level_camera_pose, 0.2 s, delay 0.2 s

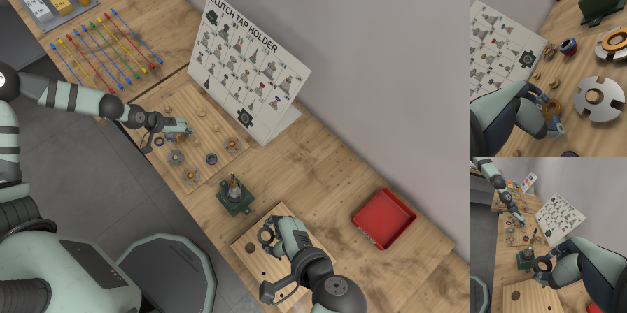R 49 578 61, -44 90 4, 9 0 100, 17, tips 13 19 104, 13 59 105, 5 38 53, -8 37 47. L -205 833 409, 0 100 -1, -94 0 -33, 18, tips 14 -18 91, 14 -59 92, 6 -37 54, -8 -35 49. Base. Camera 847, -3 93 38, 100 3 0
R512644265456590504509500600017t500500500i500500500m500500500r500500500 L449708352500600499406500467018t500500500i500500500m500500500r500500500 B500500500

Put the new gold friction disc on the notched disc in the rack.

R512644265456590504509500600002t502520494i503480494 L447699343500600498403499477003t501490497i502511496m500499499
